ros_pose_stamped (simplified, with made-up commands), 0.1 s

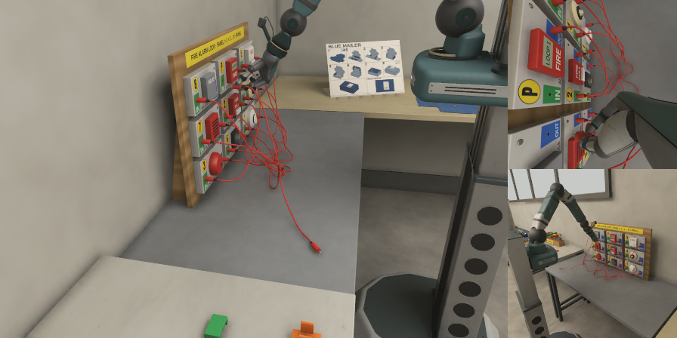R 638 144 1133, 71 56 -41, -6 -54 -84, 1, tips 16 37 125, 16 59 125, 7 45 64. Base. Camera 155 1236 1442, 34 -83 -45, -93 -36 -4
pose: {position: {x: 0.6382, y: 0.1438, z: 1.1333}, orientation: {x: -0.815, y: 0.209, z: -0.328, w: 0.430}}
gripper: {position: 0.0006}
thumb: {thumb_x: 0.0158, thumb_y: 0.0365, thumb_z: 0.1246}
index: {index_x: 0.0157, index_y: 0.0594, index_z: 0.1254}
middle: {middle_x: 0.0069, middle_y: 0.0450, middle_z: 0.0637}
base: {forward: 0.0000, left: 0.0000, turn_left: 0.000}

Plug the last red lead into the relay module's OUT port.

pose: {position: {x: 0.6701, y: 0.1460, z: 1.1332}, orientation: {x: -0.814, y: 0.211, z: -0.331, w: 0.428}}
gripper: {position: 0.0000}
thumb: {thumb_x: 0.0169, thumb_y: 0.0513, thumb_z: 0.1198}
index: {index_x: 0.0180, index_y: 0.0455, index_z: 0.1205}
middle: {middle_x: 0.0068, middle_y: 0.0449, middle_z: 0.0635}
base: {forward: 0.0001, left: 0.0000, turn_left: 0.000}
